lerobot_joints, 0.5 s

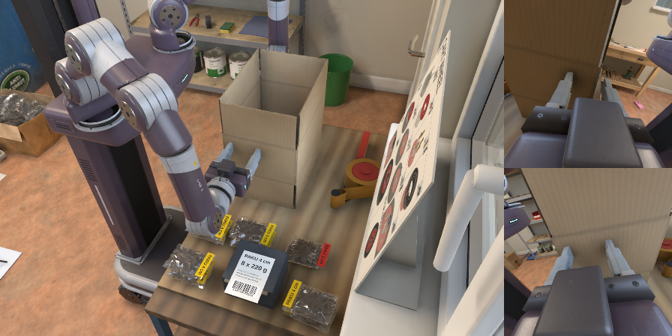R joints 23 47 53 65 -113 -96 15, 403 -114 208, 0 100 0, 100 0 -2, 63. L joints 38 60 22 98 -119 -90 1, 360 172 207, 15 -99 0, -99 -15 2, 55. Torso joints 749. Base. Camera 743 -815 896, -30 66 -69, 93 36 -6
{"right_j1.pos": 23.4, "right_j2.pos": 46.9, "right_j3.pos": 52.8, "right_j4.pos": 64.5, "right_j5.pos": -112.9, "right_j6.pos": -96.4, "right_j7.pos": 15.5, "right_grip.pos": 67, "left_j1.pos": 37.6, "left_j2.pos": 60.1, "left_j3.pos": 21.7, "left_j4.pos": 98.4, "left_j5.pos": -118.9, "left_j6.pos": -89.9, "left_j7.pos": 0.7, "left_grip.pos": 59, "t1.pos": 748.5, "forward.pos": 0.0, "left.pos": 0.0, "turn_left.pos": 0.0}

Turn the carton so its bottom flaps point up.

{"right_j1.pos": 22.9, "right_j2.pos": 47.4, "right_j3.pos": 53.3, "right_j4.pos": 64.3, "right_j5.pos": -112.2, "right_j6.pos": -96.0, "right_j7.pos": 13.9, "right_grip.pos": 67, "left_j1.pos": 36.7, "left_j2.pos": 61.5, "left_j3.pos": 20.8, "left_j4.pos": 98.4, "left_j5.pos": -118.9, "left_j6.pos": -89.5, "left_j7.pos": -0.5, "left_grip.pos": 58, "t1.pos": 747.1, "forward.pos": 0.0, "left.pos": 0.0, "turn_left.pos": 0.0}
